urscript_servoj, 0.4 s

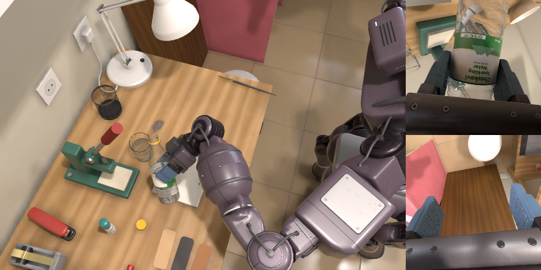R joints 43 118 13 109 120 -97 35, 599 -397 320, 0 0 -100, 0 100 0, 94. L joints 85 79 -48 114 28 -101 56, 768 388 134, 55 62 -56, -31 77 55, 59. Torso joints 78. Camera 545 699 1043, 15 -44 -89, -95 -31 -1
servoj([0.7477, 2.0652, 0.2325, 1.9074, 2.0864, -1.7003, 0.6083]) # right
rq_move(0) # right
servoj([1.4795, 1.3850, -0.8318, 1.9902, 0.4934, -1.7604, 0.9693]) # left
rq_move(95) # left
set_torso([0.078])

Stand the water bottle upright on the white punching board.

servoj([1.3643, 1.4339, -0.7074, 2.1030, 0.5171, -1.7038, 1.2575]) # left
rq_move(107) # left
